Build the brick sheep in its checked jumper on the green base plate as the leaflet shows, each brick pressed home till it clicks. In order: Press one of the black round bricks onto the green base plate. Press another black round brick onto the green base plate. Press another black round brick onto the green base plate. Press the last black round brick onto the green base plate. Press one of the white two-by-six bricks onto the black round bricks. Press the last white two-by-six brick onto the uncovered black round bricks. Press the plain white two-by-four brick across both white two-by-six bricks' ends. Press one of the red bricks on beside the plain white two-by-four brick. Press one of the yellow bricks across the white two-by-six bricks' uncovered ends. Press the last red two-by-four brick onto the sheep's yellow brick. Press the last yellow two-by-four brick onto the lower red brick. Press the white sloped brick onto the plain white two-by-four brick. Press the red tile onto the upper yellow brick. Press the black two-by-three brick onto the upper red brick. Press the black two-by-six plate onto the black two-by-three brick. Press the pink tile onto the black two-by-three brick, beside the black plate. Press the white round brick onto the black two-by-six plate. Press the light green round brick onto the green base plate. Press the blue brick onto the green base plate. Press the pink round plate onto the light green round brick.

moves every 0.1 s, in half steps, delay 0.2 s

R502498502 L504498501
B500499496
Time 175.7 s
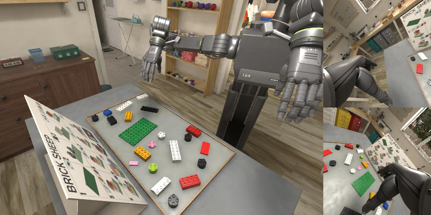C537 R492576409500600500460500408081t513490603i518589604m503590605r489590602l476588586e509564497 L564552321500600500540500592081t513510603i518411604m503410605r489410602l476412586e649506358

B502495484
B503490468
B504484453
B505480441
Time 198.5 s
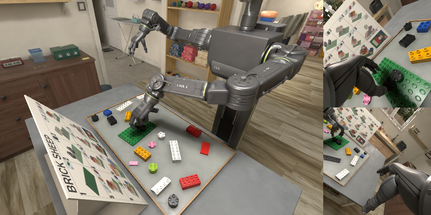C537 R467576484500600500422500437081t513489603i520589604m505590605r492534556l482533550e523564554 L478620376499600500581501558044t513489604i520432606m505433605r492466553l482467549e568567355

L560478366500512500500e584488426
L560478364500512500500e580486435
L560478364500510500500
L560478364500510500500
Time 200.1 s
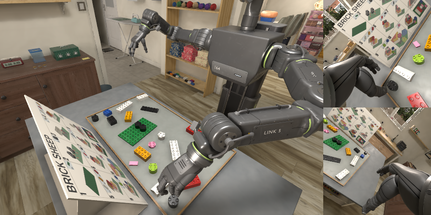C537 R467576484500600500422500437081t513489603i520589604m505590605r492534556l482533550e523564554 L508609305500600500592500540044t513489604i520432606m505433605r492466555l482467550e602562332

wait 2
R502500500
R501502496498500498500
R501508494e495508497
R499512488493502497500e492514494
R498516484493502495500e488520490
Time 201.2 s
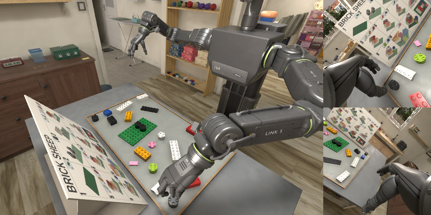C537 R466579481503600495422500438081t513489603i520589604m505590605r492534556l482533550e521568553 L508609305500600500592500540044t513489604i520432606m505433605r492466555l482467550e602562332

R498530453486500491500e474532477
R498530445486498491500e472532474
R501530438486498491500e469530470
R501528430486496491500e463528465
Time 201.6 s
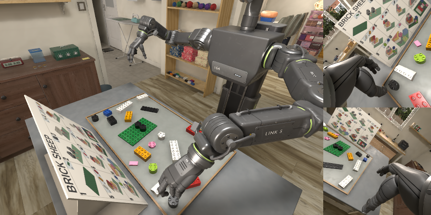C537 R465584473509599487422499438081t513489603i520589604m505590605r492534556l482533550e518573550 L508609305500600500592500540044t513489604i520432606m505433605r492466555l482467550e602562332

R503528423488494490500e458526460
R506526419488492490500e455520457
R507524414490492492500e453514453
R511520411492492494500e453508453
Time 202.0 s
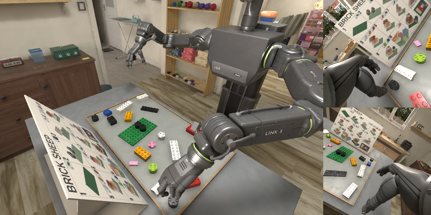C537 R465588463514597482423499436081t513489603i520589604m505590605r492534556l482533550e512577544 L508609305500600500592500540044t513489604i520432606m505433605r492466555l482467550e602562332

R512518409495490495500e450502452
R513514411495490497500e452498451
R514512415498490498500e452490451
R513510419500492500500e455484453
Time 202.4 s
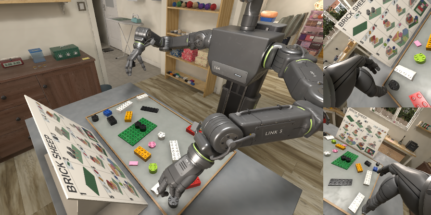C537 R467592449519596479426500432081t513489603i520589604m505590605r492534556l482533550e505578537 L508609305500600500592500540044t513489604i520432606m505433605r492466555l482467550e602562332

R512510426502492502500e454472451
R512510434505494505500e460468458
R508508443508496506500e463460461
R504508454510498508500e468456466
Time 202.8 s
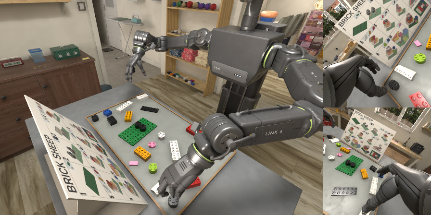C537 R469594436520596481430501429081t513489603i520589604m505590605r492534556l482533550e498574530 L508609305500600500592500540044t513489604i520432606m505433605r492466555l482467550e603562332

R498506464510498510500e470448468
R494506475510500510500e475446473
R488506484511502512500e480446476
R484504493511506512500e486452485
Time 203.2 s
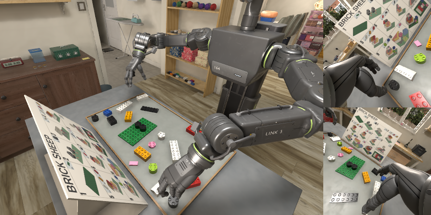C537 R469595429516598486431501428081t513489603i520589604m505590605r492534556l482533550e493567525 L508609305500600500592500540044t513489604i520432606m505433605r492466555l482467550e603562332

R480504500511506512500e489452488
R477502507511508512500e493452489 Le494500501
R476502513511508512500e496454493 Le494502501
R475500518510510510500e499458496
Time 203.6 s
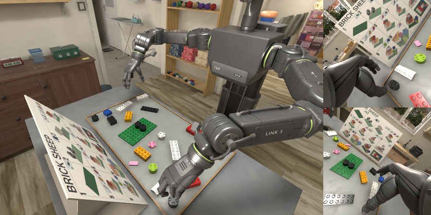C537 R466596428510599492429501430081t513489603i520589604m505590605r492534556l482533550e491559523 L508609305500600500592500540044t513489604i520432606m505433605r492466555l482467550e603562332

R476500520508510510500e502460498
R476498520508510508500e502464500
R478498521508508506500e502468500
R482496518506508507500e502474502
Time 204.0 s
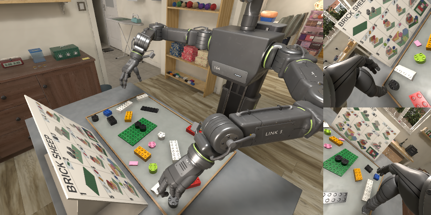C537 R461597431504600496426501433081t513489603i520589604m505590605r492534556l482533550e492553523 L508609305500600500592500540044t513489604i520432606m505433605r492466555l482467550e603563332

R485498518505506505500e502478500
R490498512
R494498510503502503500
hold
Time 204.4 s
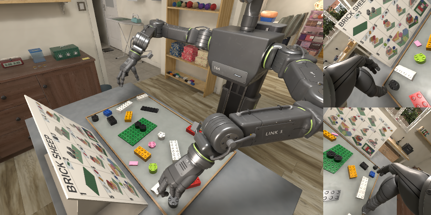C537 R458597434501600499423500436081t513489603i520589604m505590605r492534556l482533550e492549523 L508609305500600500592500540044t513489604i520432606m505433605r492466555l482467550e603562332

hold
hold
hold
hold
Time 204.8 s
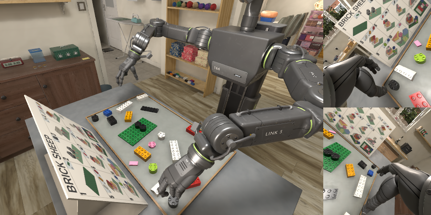C537 R457597434500600500423500437081t513489603i520589604m505590605r492534556l482533550e492549523 L508609305500600500592500540044t513489604i520432606m505433605r492466555l482467550e603562332

hold
R504498501
R504496501
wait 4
R492506492498506498500t500505501i500492501m500495500
R477512481498514498500t500510501i500487501m500489500
R458522466495524497500t500512501i500487500m500488500
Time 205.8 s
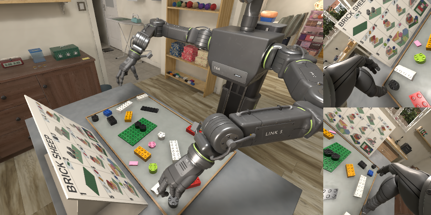C537 R457596434500600500423500437081t513490603i520589604m505589605r492534556l482533550e492549523 L508609305500600500592500540044t513489604i520432606m505433605r492466555l482467550e603562332

R443530455495532497500t500513500i500489500m500488500
R432536445493540497500t500512500i500495500m500488500
R426540443491544498500t500505500i500495500m500495500e467498409
R423540439491546498500t500505500i500496500m500495500
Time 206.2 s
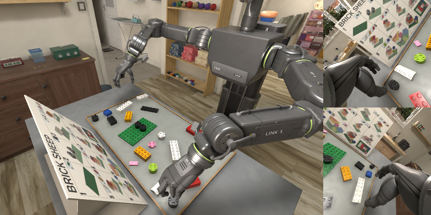C537 R451600429502600498415501447057t513504605i520572605m505575605r492534556l482533550e488548515 L508609305500600500592500540044t513489604i520432606m505433605r492466555l482467550e603562332

R421542440489546498500t500509499i500495500m500496499r500500499l500500499
R420540438489546498500t500501500i500498500m500498500l500500499
R420542438490546500500t500509499i500495499m500495499
R422542437490546500500t500498500i500501500m500500501l500500501
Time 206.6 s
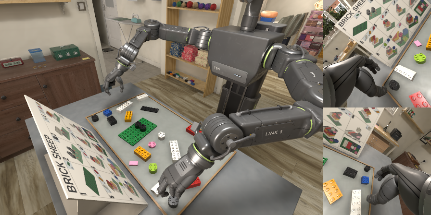C537 R439607420503600493405501469042t513513604i520567605m505568605r492534555l482533550e484549500 L508609305500600500592500540044t513489604i520432606m505433605r492466555l482467550e603562332

R423544439490546500500m500501500l500500501
R428544442490544502500r500500501e503538378
R433546447490540502500m500501500e512542378
R450544458493532504500e516540398
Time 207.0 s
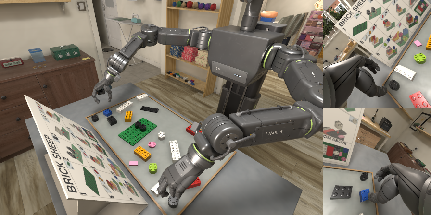C537 R426613410502599488400501492042t513513604i520567605m505567605r492534555l482533550e483554482 L508609305500600500592500540044t513489604i520432606m505433605r492466555l482467550e603562332

R465540471495524503500e517538418
R482526485497514503500
hold
R498504500
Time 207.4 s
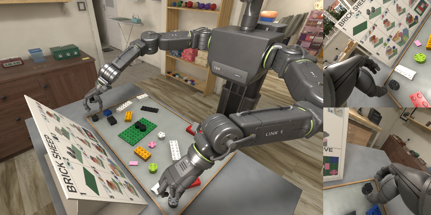C537 R418620403499599484400501509044t513512604i520568605m505568605r492533556l482533550e485560469 L508609305500600500592500540044t513489604i520432606m505433605r492466555l482467550e603562332

hold
hold
hold
R504506501
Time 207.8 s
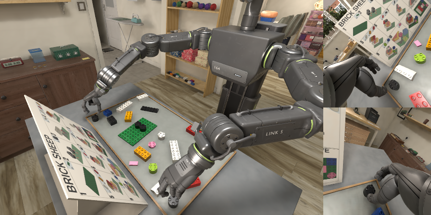C537 R417622402498599483401500511044t513512604i520568605m505568605r492533556l482533550e485560468 L508609305500600500592500540044t513489604i520432606m505433605r492466555l482467550e603562332

R504514501
R507524503
R505528503
R505530503
R505528503t500503500i500497500m500497500
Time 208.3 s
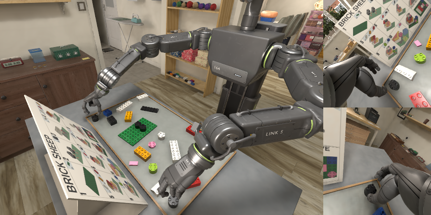C537 R417624402498599483401500511044t513512604i520568605m505568605r492533556l482533550e485562467 L508609305500600500592500540044t513489604i520432606m505433605r492466555l482467550e603562332

R504524501t500505500i500495500m500495500
R504518501i500495500m500495500
R502510502t500504500i500495500m500495500
Rt500504500i500495500m500495500
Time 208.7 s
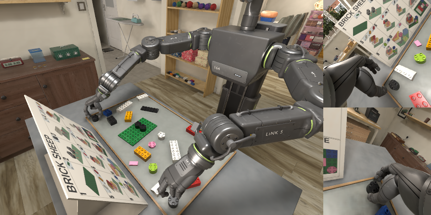C537 R418629402498599483401500511037t513515604i520564605m505564605r492533556l482533550e486564467 L508609305500600500592500540044t513489604i520432606m505433605r492466555l482467550e603562332

Ri500495500m500495500
Rt500503500i500495500m500495500
Rt500499500i500495500m500500499
R504496501t500501500i500499500m500499500
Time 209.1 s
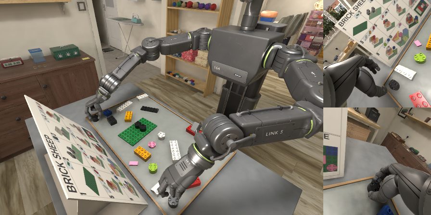C537 R417630402498599483401500511028t513518604i520559605m505559605r492533556l482533550e486565466 L508609305500600500592500540044t513489604i520432606m505433605r492466555l482467550e603562332

R506482501t500510499i500497499m500496499r500500499l500500499
R512464497t501517496i499494498m500492498r500500497l501500498
R530446487t501514497m500493498
R553438472t501515496i499493498m500492497r500500497l501500498e497456507
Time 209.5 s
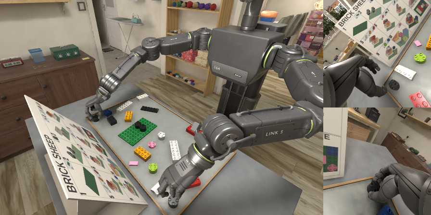C537 R418628402498599483401500511026t513519605i520557605m505558605r492533555l482533549e485564467 L508609305500600500592500540044t513489604i520432606m505433605r492466555l482467550e603562332

R580450455l501500498
R604470442t501517496i499492498m500491497r500500498l500500498
R619490435500502500500t502519494i499491497m499490496r500500498l500500498
R624500429t502521494i498490497m499489496r500500498l500500498
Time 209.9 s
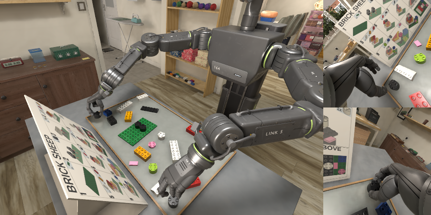C537 R426621397498599483401500511025t513519604i520557605m505558605r492533552l483533547e485557468 L508609305500600500592500540044t513489604i520432606m505433605r492466555l482467550e603562332

R624506429r500500498e514496452
R624508429r500500498l500501498e520496442 Le492500502
R615514435i499490497r500501498e522488436 Le494498501
R602518442e525492437
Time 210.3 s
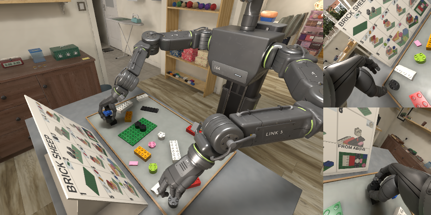C537 R447621385498599483401500512025t513520604i519556605m504558605r492533549l482533545e487556462 L508609305500600500592500540044t513489604i520432606m505433605r492466555l482467550e603562332

R579524458e523496446
R553526472e518508459
R529522485
Rr500501499l500501499
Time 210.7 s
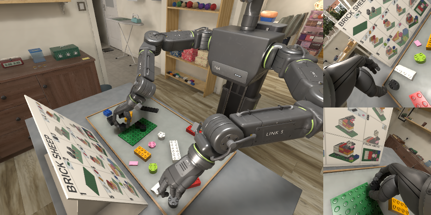C537 R459624378498599483401500512025t513520604i520556605m504557605r492534548l482534544e490555454 L508609305500600500592500540044t513489604i520432606m505433605r492466555l482467550e603561332

hold
hold
hold
Rr499501500
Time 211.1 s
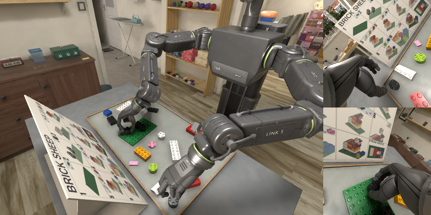C537 R462626376498599483401500512025t513520604i520556605m504557605r491536547l482535543e491556453 L508609305500600500592500540044t513489604i520432606m505433605r492466555l482467550e603561332

hold
R501498504
R499498504
hold
hold
R501498504
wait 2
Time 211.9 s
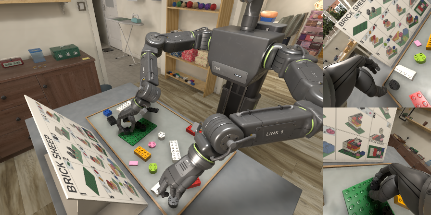C537 R462626376498599483401500512025t513520604i520556605m504558605r491536547l482535543e490556453 L508609305500600500592500540044t513489604i520432606m505433605r492466555l482467550e603561332

hold
R502500502500496500500
R502500502500494500500
R502504502500492500500
R502508502
R500510502
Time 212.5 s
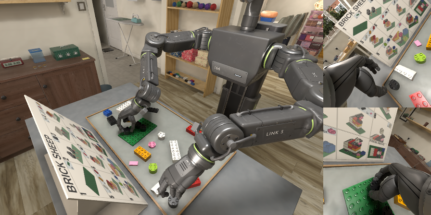C537 R462626376498599483400500510025t513520604i520556605m504558605r491536547l482535543e490556453 L508609305500600500592500540044t513489604i520432606m505433605r492466555l482467550e603561332

R500512502
R500512502t501521493
R502514502
R503518503
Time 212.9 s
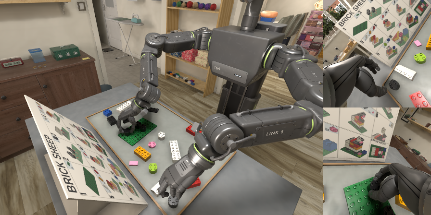C537 R462627376499599483400500508024t513520604i520556605m504557605r491536547l482535543e490557453 L508609305500600500592500540044t513489604i520432606m505433605r492466555l482467550e603561332

R500520502
hold
hold
hold
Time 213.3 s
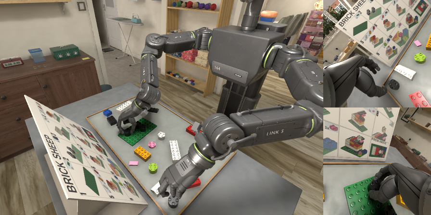C537 R462629376498599483400500508024t513520604i520556605m504557605r491536547l482535543e490558453 L508609305500600500592500540044t513489604i520432606m505433605r492466555l482467550e603561332

hold
R501504504t500516496i499493498m500492498 L500512502
R500498502500500500500t500505499i500498499m500497499 L502528502
R500496502t500499500i500501500m500501500 L502548502
Rt500499500i500501500m500501500 L500560502
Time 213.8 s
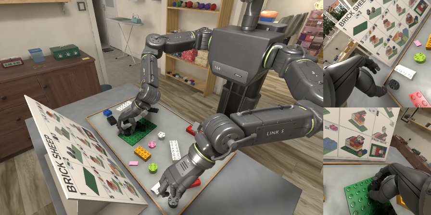C537 R462628376499599483400500508025t513519604i520557605m504557605r491536547l482535543e490558453 L508611305500600500592500540044t513489604i520432606m505433605r492466555l482467550e603562332

Rt500499500i500502500m500502500 L501558504
R503496503t500499500i500503500m500502500 L501548504
R504480509t500495500i500506500m500506500r500500501l500500501 L501530504
R504462520500498500500i500506500r500499504l501498502
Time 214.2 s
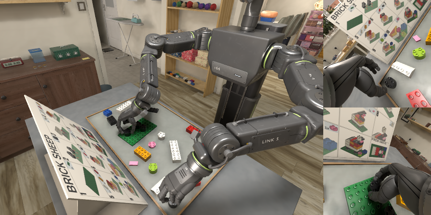C537 R462628376499599483400500508029t513517604i520558605m504559605r491536547l482535543e490558453 L508619305500600500592500540044t513489604i520432606m505433605r492466555l482467550e602566333

R506444538504484499500t500497500m501504500r500499503l500498504
R506436556508468500500r500499505l500499503e476448569 L501500504
R508438572510456500500r500499504
R508442582511450502500i500501501r500499504l501500501
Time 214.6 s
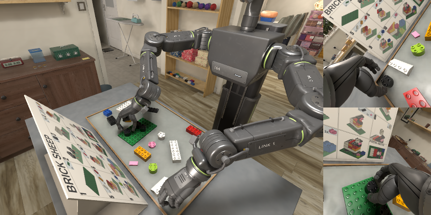C537 R462623379499599484400500505039t513513604i520564605m505565605r491535551l482533546e488553459 L508622304500600500592500540044t513489604i520432606m505433605r492466555l482467550e602567333

R511448588513448501500r500500502l501500501
R512452592513448501500l500500501
R512452592513448501500r500500501l500500501
R512452592513448501500l500500501e501470615
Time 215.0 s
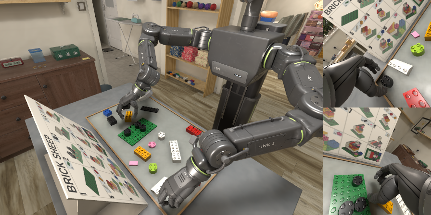C537 R464613393501600491403499475040t513513604i520566606m505565605r491534555l482533548e484545476 L508622305500600500592500540044t513489604i520432606m505433605r492466555l482467550e602568333

R514452591511448504500l500500501e507474615
R514454589511450504500l500500501
R512460579509456504500
R511466565507466503500l501500501
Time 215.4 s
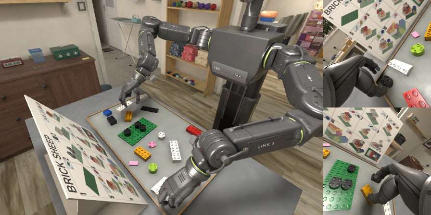C537 R465607405501600496412499453040t513513604i520566606m505565605r491534556l482533549e485541495 L508622305500600500592500540044t513489604i520432606m505433605r492466555l482467550e602567333

R508478543
hold
R502496510502496500500
hold
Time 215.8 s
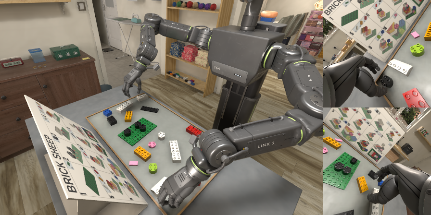C537 R466602415500600499422499438040t513513604i520566606m505565605r491534556l482533550e487541505 L508622305500600500592500540044t513489604i520432606m505433605r492466555l482467550e602567333

R502498502
hold
hold
hold
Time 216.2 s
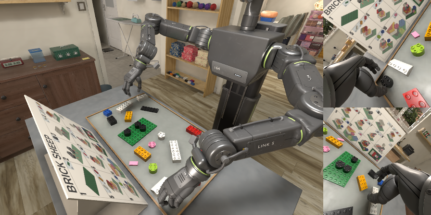C537 R466601416500600500422500437040t513513604i520566606m505565605r491534556l482533550e487541506 L508622305500600500592500540044t513489604i520432606m505433605r492466555l482467550e602567333

hold
L503498503
hold
hold
L502498502
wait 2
L502506502
L502514500
L502524500
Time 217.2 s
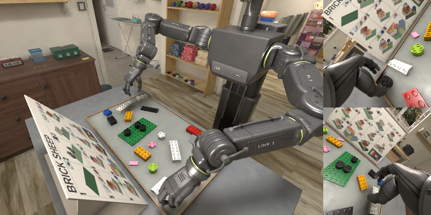C537 R466601416500600500422500437040t513513604i520566606m505565605r491534556l482533550e487541505 L508622305500600500592500540044t513489604i520432606m505433605r492466555l482467550e602567333

L502528500
L502530500
L502528502t500497500i500504499m500503500
L502524502t500495500i500506499m500505500
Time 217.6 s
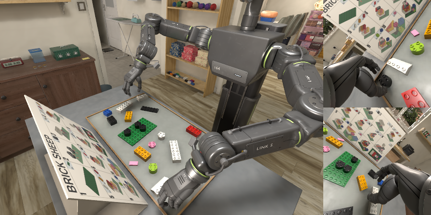C537 R466601416500600500422500437040t513513604i520566606m505565605r491534556l482533550e487541505 L508625305500600500592500540044t513489604i520432606m505433605r492466555l482467550e601570333

L502518502m500505500
Lt500496500i500505500m500505500
Lt500496500i500504500m500505500
Lt500496500i500504500m500505500
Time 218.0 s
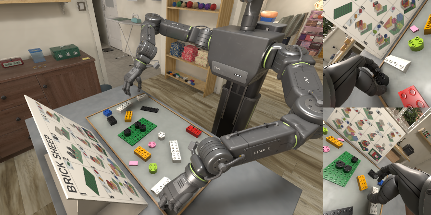C537 R466601416500600500422500437040t513513604i520566606m505565605r491534556l482533550e487541505 L508629305500600500592500540035t513485604i520438605m505438605r492466555l482467550e601571334

Lt500496500i500504500m500505500
Lt500501500i500499500m500505500
L502496502t500497499i499501500m500502499
L501480504t501488498i499505499m500505498r500500499l500500499
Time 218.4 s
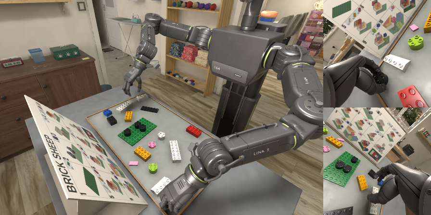C537 R466601416500600500422500437040t513513604i520566606m505565605r491534556l482533550e487541505 L508630305500600500592500540028t513482604i521441605m505443606r492466555l482467550e601571334

L498462511t501482496i499508498m500506497r500500497l500500498
L483448533500496500500t501486497i499506499m500505498
L468444560500494500500t501485496i499507498m500507497l501500498
L450448589500490500500r500500498l501500498e461472511
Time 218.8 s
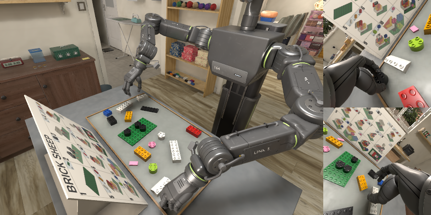C537 R466601416500600500422500437040t513513604i520566606m505565605r491534556l482533550e487541505 L508627305500600500592500540025t513481604i520442605m505444605r492466553l482467548e601570333

L439458610500490500500t501485496i499508498r500500498e447474518
L431464622500488500500t501483495i499509498m500508497r499500498l500500498
L428470629500488500500t501480495i499510498m499509497r499500498l500500498
L428476629500488500500t502480494m499510496r500500498
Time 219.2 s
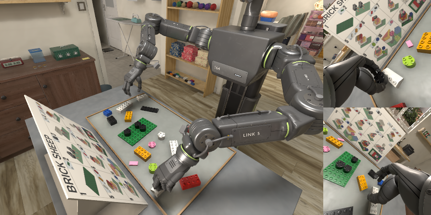C537 R466601416500600500422500437040t513513604i520566606m505565605r491534556l482533550e487541505 L499619321500600500589500545025t513480604i520442605m505444605r492466551l483467546e595565335

L429484631500488500500r500499498l500500498
L428498629500488502500t502480494l500499499
L426510629500488502500e407508572
L426520629500488502500e406512583
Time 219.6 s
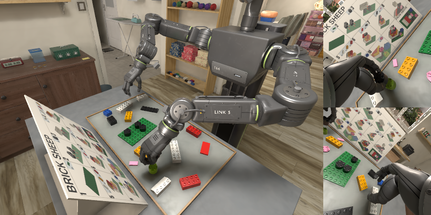C537 R466601416500600500422500437040t513513604i520566606m505565605r491534556l482533550e487541506 L488616338500600500586500550025t513480604i520442605m505444605r492466549l482467544e582565342

L428524627500488500500i498511497r500499499l500499499e410508592
L434528619500490500500
L444530607500492500500
L458534579500494502500
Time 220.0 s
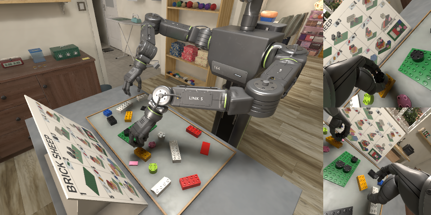C537 R466602416500600500422500437040t513513604i520566606m505565605r491534556l482533550e487541505 L476619357500600500583499556025t513480604i520442605m504444605r492465548l482465543e568566355

L475536553
L488528527
hold
R504498499
